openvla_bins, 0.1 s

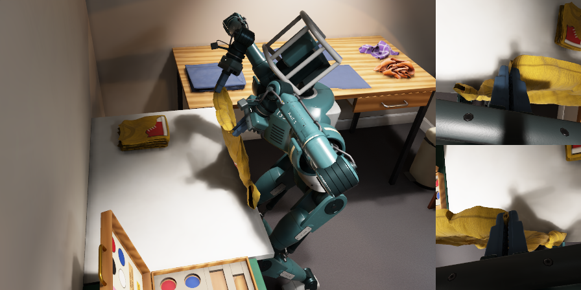R 0 -208 1480, -46 87 18, -30 -34 89, 3. L 60 -43 1279, -56 53 64, -13 -82 56, 2. Base. Camera 1100, 4 -78 -63

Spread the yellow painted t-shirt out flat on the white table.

128 128 128 128 128 128 0 128 128 128 128 128 128 2 129 128 128
